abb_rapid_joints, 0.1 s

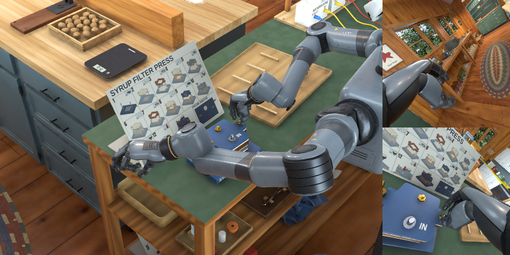R joints 69 32 -80 119 40 -107 121, 484 21 135, 0 0 -100, 91 -41 0, 9, tips 16 33 124, 26 69 125, 6 49 119, -13 40 66. L joints 67 122 -93 127 14 -41 105, 539 506 266, 37 24 -90, -78 -45 -44, 46, tips 17 -15 124, 26 -78 125, 6 -78 125, -13 -40 67. Torso joints 710. Base. Camera -220 1238 1294, 46 -61 -65, -81 -58 -3
T_ROB_R: MoveAbsJ [69.5,32.3,-80.4,119.4,40.0,-107.3,121.2], vmax, fine, tool0;
T_ROB_R: g_MoveTo 9.2;
T_ROB_R: Set_thumb [16.4,33.2,124.4];
T_ROB_R: Set_index [25.5,68.9,124.5];
T_ROB_R: Set_middle [5.6,48.9,118.9];
T_ROB_R: Set_ring [-13.1,40.4,66.5];
T_ROB_L: MoveAbsJ [66.5,121.9,-93.1,126.6,14.4,-41.1,104.9], vmax, fine, tool0;
T_ROB_L: g_MoveTo 46.4;
T_ROB_L: Set_thumb [16.8,-15.1,123.9];
T_ROB_L: Set_index [26.4,-77.9,124.5];
T_ROB_L: Set_middle [5.6,-78.1,124.6];
T_ROB_L: Set_ring [-13.1,-40.0,66.7];
Set_torso [709.7];
Set_base [0.0,0.0,0.0];

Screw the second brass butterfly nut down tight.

T_ROB_R: MoveAbsJ [69.4,32.4,-80.5,119.1,39.9,-107.0,121.2], vmax, fine, tool0;
T_ROB_R: g_MoveTo 19.0;
T_ROB_R: Set_thumb [17.4,28.2,124.4];
T_ROB_R: Set_index [25.5,73.9,124.5];
T_ROB_R: Set_middle [5.6,60.9,121.9];
T_ROB_R: Set_ring [-13.2,40.4,66.6];
T_ROB_L: MoveAbsJ [66.5,121.7,-93.1,126.5,14.5,-41.1,104.8], vmax, fine, tool0;
T_ROB_L: Set_index [26.0,-77.7,124.5];
T_ROB_L: Set_middle [5.6,-78.1,125.1];
T_ROB_L: Set_ring [-13.3,-40.4,66.3];
